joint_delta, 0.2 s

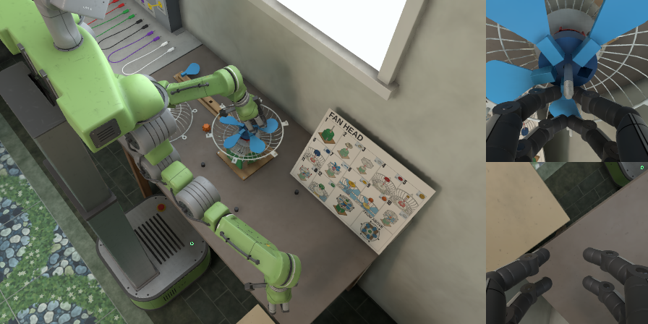R joints 85 -1 76 29 132 131 -9, 122 -669 99, 0 1 -100, 56 83 1, 36, tips 19 -26 147, 18 26 146, -18 26 147, -18 -26 147. L joints -50 2 72 43 31 -115 -38, 465 -218 188, 35 -22 -91, 56 83 1, 7, tips 18 11 147, 18 -13 147, -18 -5 146, -18 7 146. Torso joints 724. Base. Camera -165 -854 1350, 35 40 -84, 75 -66 0

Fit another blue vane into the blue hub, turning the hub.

R500500500500500500500501t500500500i500500500m500500500r500501500 L523495493519573507331493t500493497i502513495m500510495r500491495 B500500500
